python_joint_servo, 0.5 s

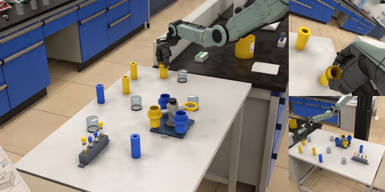R joints 9 47 40 -9 -50 15, 854 -123 916, 0 0 -100, 94 -34 0, 36, tips 20 28 148, 30 83 150, 8 83 149, -13 49 77. Torso joints 741. Base. Camera -586 1250 1755, 68 -58 -46, -66 -75 -3
arm.servo_j([0.152, 0.815, 0.691, -0.153, -0.874, 0.257])
arm.gripper.move(0.036)
arm.move_thumb(0.020, 0.028, 0.148)
arm.move_index(0.030, 0.083, 0.150)
arm.move_middle(0.008, 0.083, 0.149)
arm.move_ring(-0.013, 0.049, 0.077)
torso.move(0.741)
base.move(0.000, 0.000, 0.000)

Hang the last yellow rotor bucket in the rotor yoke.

arm.servo_j([0.140, 0.723, 0.978, -0.142, -1.069, 0.236])
arm.gripper.move(0.020)
arm.move_thumb(0.023, 0.061, 0.138)
arm.move_index(0.028, 0.066, 0.145)
arm.move_middle(0.008, 0.066, 0.143)
arm.move_ring(-0.013, 0.050, 0.071)
